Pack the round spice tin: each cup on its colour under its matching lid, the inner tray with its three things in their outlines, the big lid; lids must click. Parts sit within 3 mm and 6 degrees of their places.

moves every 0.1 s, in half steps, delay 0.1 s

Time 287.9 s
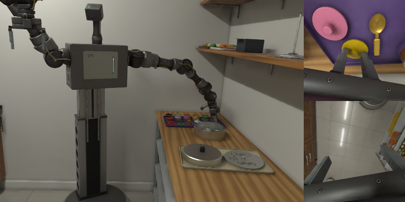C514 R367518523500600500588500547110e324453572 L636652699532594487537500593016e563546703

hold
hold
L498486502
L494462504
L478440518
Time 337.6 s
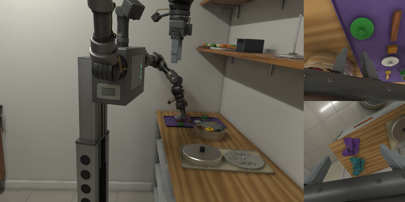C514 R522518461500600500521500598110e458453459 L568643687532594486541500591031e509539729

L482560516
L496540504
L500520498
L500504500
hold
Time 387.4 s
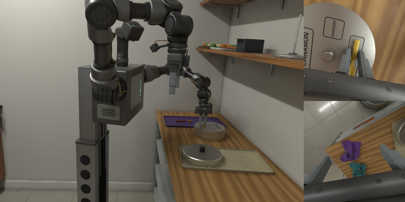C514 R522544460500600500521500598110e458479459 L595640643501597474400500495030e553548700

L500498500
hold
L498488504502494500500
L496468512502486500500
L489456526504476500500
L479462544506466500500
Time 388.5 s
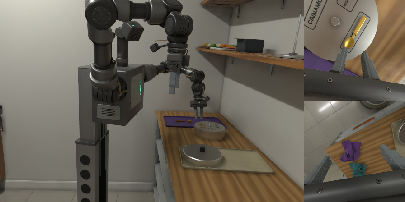C514 R522543461500600500521500598110e458479459 L589631659509598482410500457031e539546713

L471500567506460504500
L471500565506460504500
L471502565506460504500
L473504565506460506500
L473506567506460506500
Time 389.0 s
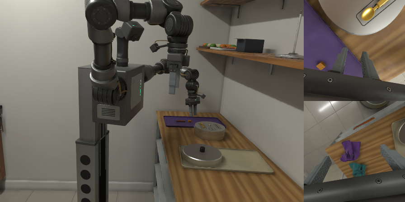C514 R522543461500600500521500598110e458479459 L581631675510599490429500429031e528550720

L473508565504460506500
L471510565504460506500
L471512565504460506500
L473514565504460506500
L473520563504460506500
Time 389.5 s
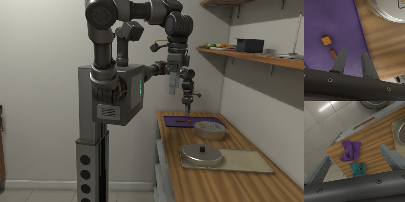C514 R522543461500600500521500598110e458479459 L575633690508600496454500411031e520553725

L473528561504460506500
L475536555502462506500
L477544552502460506500
L483548540502462506500
L489550526502466506500
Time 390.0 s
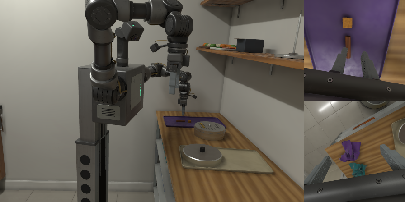C514 R522543461500600500521500598110e458479459 L568642706503600500491500400031e513558728

L496538512500478504500
L498520502500490502500
hold
L500500498
hold
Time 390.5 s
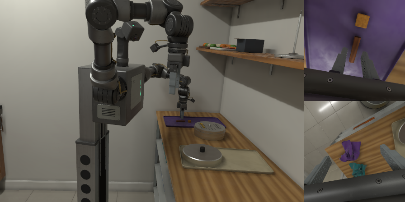C514 R522543460500600500521500598110e458479459 L567648708500600500504500400031e514559727

L500502500
L496516500
L492530498
L492534498
L496530500
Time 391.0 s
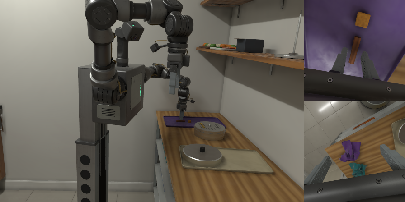C514 R522543460500600500521500598110e458479459 L567652708500600500504500400031e515559727

L500518500
hold
hold
hold
L500498500500500500497
hold
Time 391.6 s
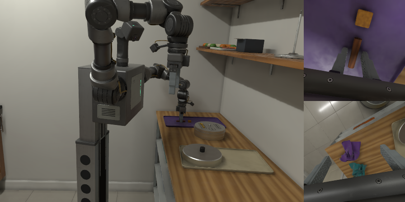C514 R522543460500600500521500598110e458479459 L566655708500600500504500400031e515559727

L500500500500500500497
L500500500500500500497
hold
L500500500500500500497
hold
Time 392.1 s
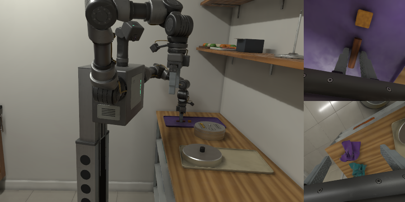C514 R522543460500600500521500598110e458479459 L566655708500600500504500400022e515559727

L500500500500500500497
hold
L500500500500500500497
hold
L500500500500500500497
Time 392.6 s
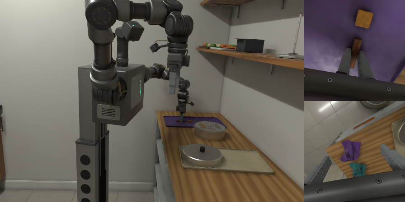C514 R522543460500600500521500598110e458479459 L566655708500600500504500400015e516559727

hold
L500500500500500500497
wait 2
L500486498500504500500
L502460496500512500500
L510440488500524500500
L518432478500534500500
L531436465500540500500
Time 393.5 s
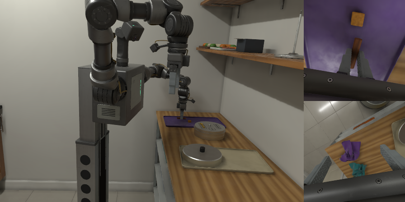C514 R522543461500600500521500598110e458479459 L568645706500600500489500401015e515558727

L541446455500540500500
L549458447500540500500
L553466443500540502500
L553472441500540502500
L555478439500542500500e567466457
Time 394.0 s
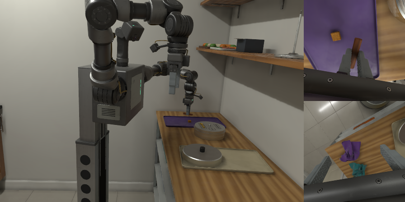C514 R522543461500600500521500598110e458479459 L580635693500600500456500410015e529552720

L555484439500542500500e565466455
L555486439500540500500e563470453
L555488439500540500500e561478451
L555492439500540500500e559480447
L557494439500540500500e557484445
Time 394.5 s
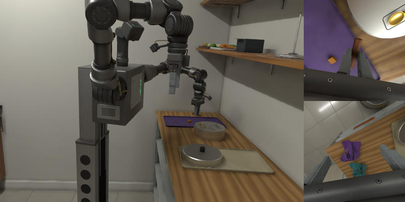C514 R522544460500600500521500598110e458479459 L593632678500600500428500431015e544545708

L557496437500540500500e557482439
L557496439500542498500
L557498439500542498500
L557498439498540500500
L557500437498540500500
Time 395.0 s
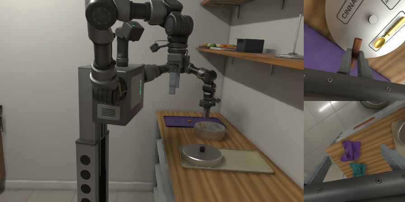C514 R522543460500600500521500598110e458479459 L606631665500600500410500457015e556543696

L555500437500540500500
L555502439500540498500
L547510447500536500500
L537520461500532500500
L523520476500522500500
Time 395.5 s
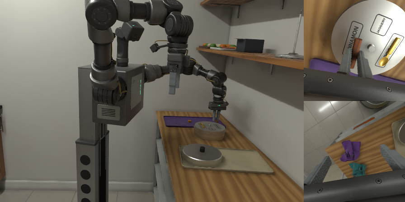C514 R522544460500600500521500598110e458479459 L620633649500600500400500491015e568543675

L510512490
L502502498500502498500
hold
hold
hold
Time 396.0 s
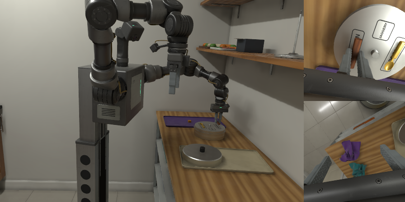C514 R522543460500600500521500598110e458479459 L621634648500600500400500495015e569544673

hold
L500512500
L500524502
L500530502
L500526500
hold
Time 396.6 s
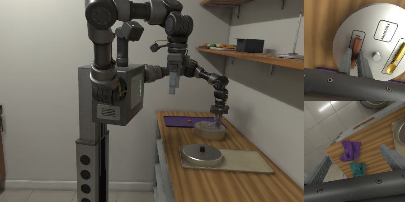C514 R522543460500600500521500598110e458479459 L621639648500600500400500495015e570547673

hold
L500500500
hold
hold
L500500500500500500526
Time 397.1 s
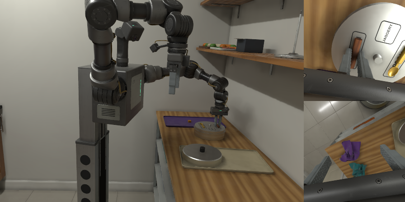C514 R522543460500600500521500598110e458479459 L621640648500600500400500495015e570547673

hold
hold
hold
hold
hold
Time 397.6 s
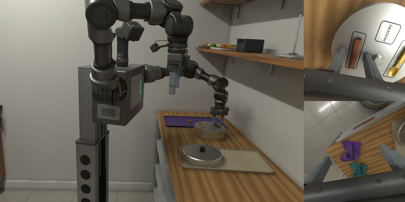C514 R522543460500600500521500598110e458479459 L621640648500600500400500495041e570547673

L500486500
L500464502
L488450520
L467458551
L450474579
L444490595
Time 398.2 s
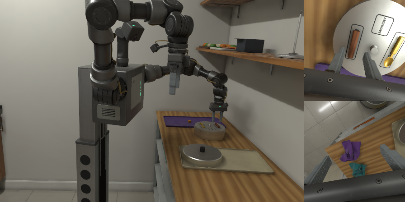C514 R522544460500600500521500598110e458479459 L618632654501600500400501495041e564542682

L442498597
L442502595
L442502593
L442502593
L440508595
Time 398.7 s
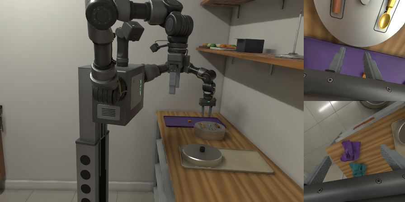C514 R522544460500600500521500598110e458479459 L603631678501600500400501495041e549543703

L440514595
L442522593
L446530591
L450540581
L459550565
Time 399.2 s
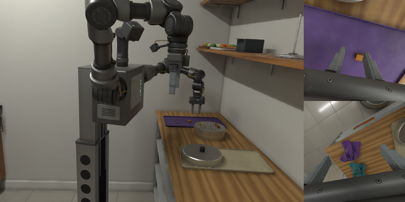C514 R522543461500600500521500598110e458479459 L589636701501600500400501495041e533549718

L473554543
L485552526
L494538512
hold
hold
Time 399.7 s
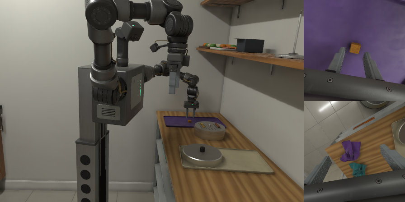C514 R522543461500600500521500598110e458479459 L584648709500600500400500495041e530554720

hold
hold
hold
L500518500500502500500
L500532500e506518498
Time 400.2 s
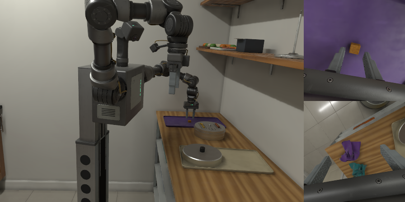C514 R522543461500600500521500598110e458479459 L584648709501600500400501495041e530554720

L498538500e506524496
L498530500e504516496
L498518500500500500500
hold
hold
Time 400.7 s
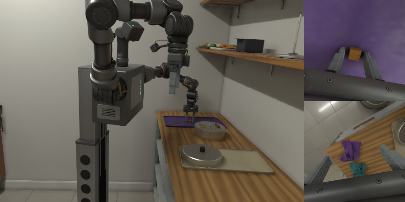C514 R522543461500600500521500598110e458479459 L584655709500600500400500496041e531557719

hold
hold
L500500500500500500497
hold
hold
L500500500500500500497
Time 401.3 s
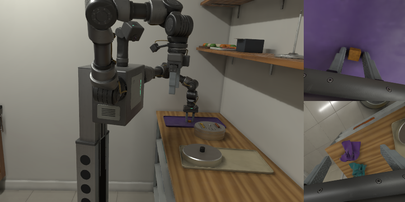C514 R522543461500600500521500598110e458479459 L584655709500600500400500496038e531557719

hold
L500500500500500500497
hold
L500498500500500500497
hold
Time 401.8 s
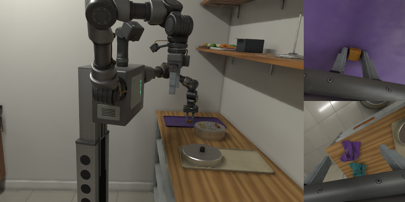C514 R522543461500600500521500598110e458479459 L584655709500600500400500496029e531557719

L500500500500500500497
hold
L500500500500500500497
hold
L500500500500500500497
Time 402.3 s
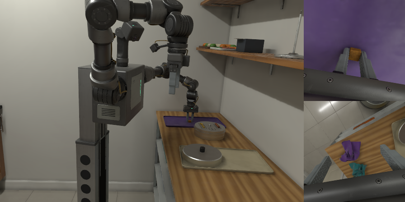C514 R522543461500600500521500598110e458479459 L584655709500600500400500496023e531557719

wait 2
L500484498
L500458496
L506430480
L515414454
L526416427
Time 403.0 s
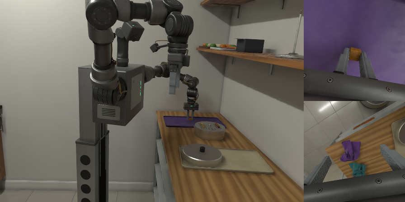C514 R522543461500600500521500598110e458479459 L585646707500600500400500496023e530554719

L530432407
L534450397
L536464391e563466449
L539474387e567458439
L537480387e568458431
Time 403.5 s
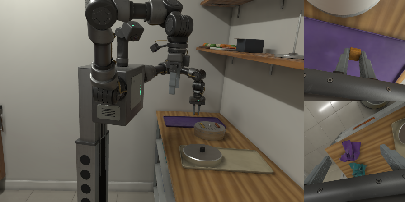C514 R522543461500600500521500598110e458479459 L593632683500600500400500496023e544545709

L537484385
L537488385
L539494385
L539498385
L536502389
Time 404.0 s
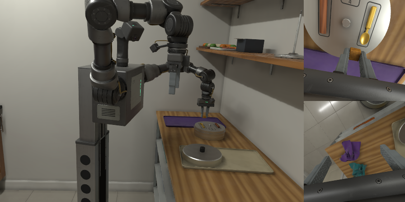C514 R522543460500600500521500598110e458479459 L602629655500600500400500496023e560541689

L534508397
L526518419
L517528444
L511528472
hold
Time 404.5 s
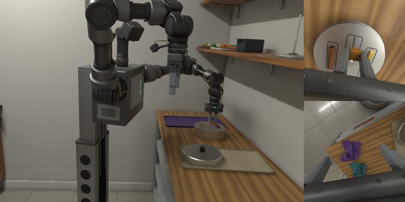C514 R522544460500600500521500598110e458479459 L609633634500600500400500496023e569544674

hold
hold
hold
L500512498
L500524498
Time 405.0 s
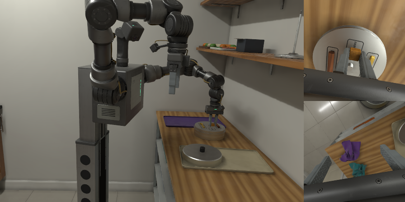C514 R522543460500600500521500598110e458479459 L609634634500600500400500496023e569544674

L498530500
L500524500
L500514500
hold
hold
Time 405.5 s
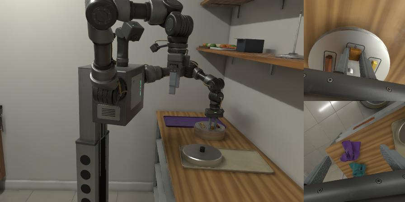C514 R522543461500600500521500598110e458479459 L609640633500600500400500496023e569547673

hold
L500500500500500500523
hold
hold
hold
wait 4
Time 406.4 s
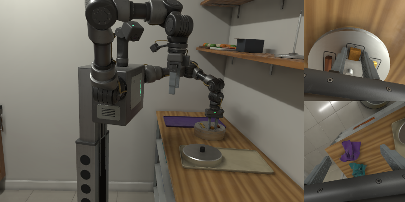C514 R522543460500600500521500598110e458479459 L609640633500600500400500496045e569547673

hold
hold
L498484500
L498460496e496468498
L491448474
L473458437
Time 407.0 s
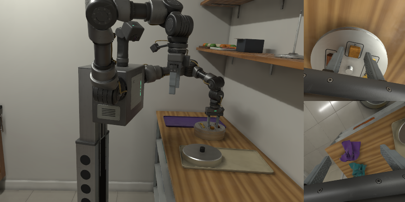C514 R522543461500600500521500598110e458479459 L608634632500600500400500496046e569543673

L462476409e513476450
L456490395e517478434
L456498393e518484428
L454500393e518496426
L454500393e516500422
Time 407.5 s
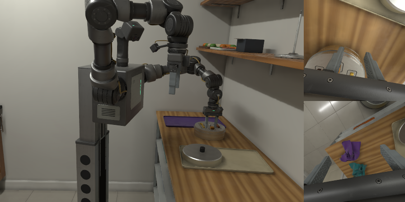C514 R522544460500600500521500598110e458479459 L598631607500600500400500496046e573539658

L454500393e514502418
L454500391e510500414
L454500391
L454500391
L454500393
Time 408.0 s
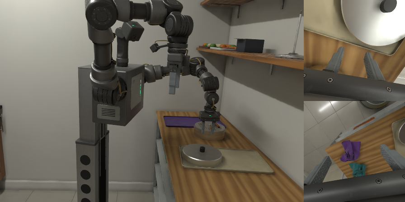C514 R522544460500600500521500598110e458479459 L587631581500600500400500496046e575539636

L454502393
L454510395
L464530417
L479558450
L494570482
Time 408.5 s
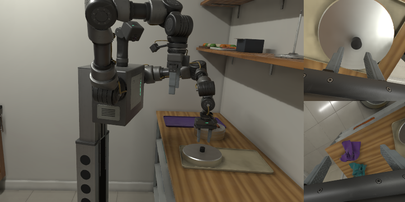C514 R522544460500600500521500598110e458479459 L577636558500600500400500496046e573544615

L500564500
L500540502
L498518502
hold
hold
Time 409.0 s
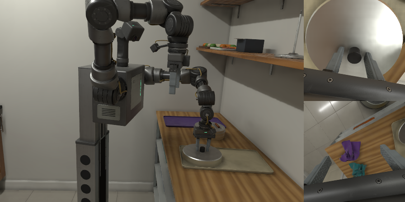C514 R522543460500600500521500598110e458479459 L577645558500600500400500496046e573551613

hold
hold
hold
hold
L500500502
hold
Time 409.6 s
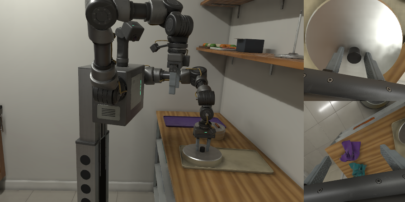C514 R522544460500600500521500598110e458479459 L577645558500600500400500496046e574551614

hold
L500500500
hold
L500500500500500500460
L500500500500500500460
L500500500500500500460
L500500500500500500460
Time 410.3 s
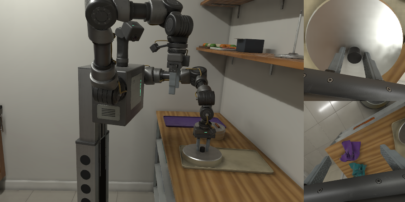C514 R522544460500600500521500598110e458479459 L577646558500600500400500496028e574551614

hold
hold
L500494500
L500470504
L504440510
L511416534e499432538
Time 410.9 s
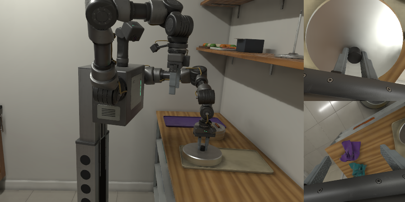C514 R522544460500600500521500598110e458479459 L578640559500600500400500496027e574547615

L521410560e497412560
L528422587e496418582
L534440601
L538458611
L540468613
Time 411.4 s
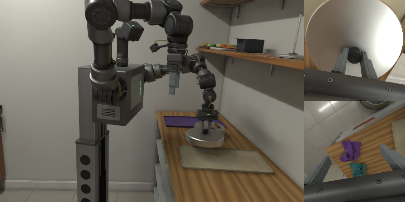C514 R522544460500600500521500598110e458479459 L585623579500600500400500496027e573531635

L539478615
L539482617
L537488617
L539492617e478492590
L539494615
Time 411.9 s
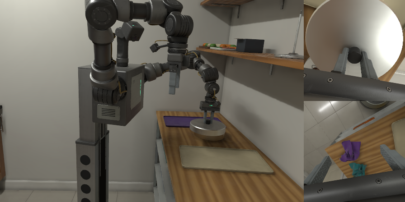C514 R522544460500600500521500598110e458479459 L595620608500600500400500496027e570529660

L539496615
L539498615
L539500617
L538502611
L534504599
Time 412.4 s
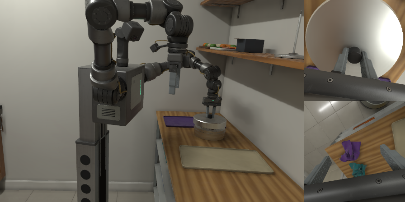C514 R522543460500600500521500598110e458479459 L604620637500600500400500496027e563531678

L524514573
L515522546
L508518520
L502506506
hold
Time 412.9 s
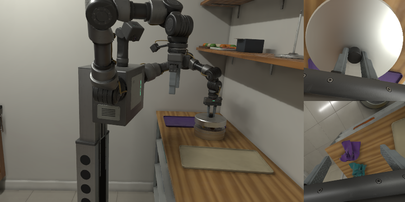C514 R522543461500600500521500598110e458479459 L608624648500600500400500496027e562533682

hold
hold
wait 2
L500498498
hold
L498498498
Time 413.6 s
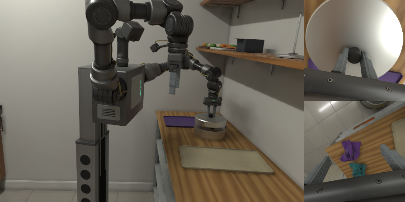C514 R522544460500600500521500598110e458479459 L608623648500600500400500496027e562533682

hold
hold
L500498500500498500500
L500508500
L500526500
L500538500
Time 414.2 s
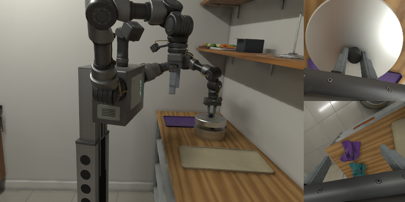C514 R522543460500600500521500598110e458479459 L608624647500600500400500495027e562534682

L500536500
L500530500
L500526500
L498532500
L498542500
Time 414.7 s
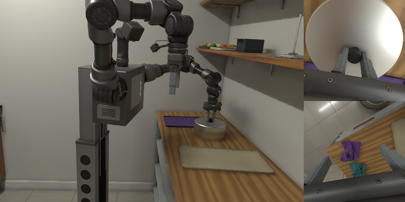C514 R522543461500600500521500598110e458479459 L608633647500600500400500495027e564540682

L498544500
L498546500
hold
hold
hold
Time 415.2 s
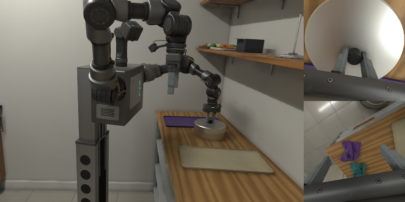C514 R521543460500600500521500598110e458479459 L608635647501600500400501495028e564541682

L498516500
L498500500
L498496500
hold
hold
